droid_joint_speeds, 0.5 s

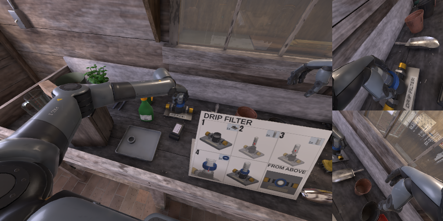R joints 53 77 -35 95 85 -68 7, 654 -348 323, 1 0 -100, 93 37 1, 55, tips 17 11 124, 27 83 125, 6 83 125, -16 83 121. L joints 64 46 -73 80 72 -41 12, 698 104 91, 0 0 -100, -78 63 0, 48, tips 16 -17 124, 27 -82 125, 6 -81 124, -15 -74 121. Torso joints 735. Base. Head 16 47. Camera 128 22 630, 66 19 -73, 28 -96 0

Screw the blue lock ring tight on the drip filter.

[0.00, 0.00, 0.00, 0.00, 0.00, 0.00, 0.00, 0.42, 0.000, 0.000, 0.000, 0.000, 0.000, 0.000, 0.000, 0.000, 0.000, 0.000, 0.000, 0.000, 0.06, -0.25, 0.29, -0.59, 0.89, -0.43, -1.70, 0.65, 0.000, 0.000, 0.000, 0.000, 0.000, 0.000, 0.000, 0.000, 0.000, 0.000, 0.000, 0.000, 0.000, 0.000, 0.000, -0.002, 0.00, 0.00]
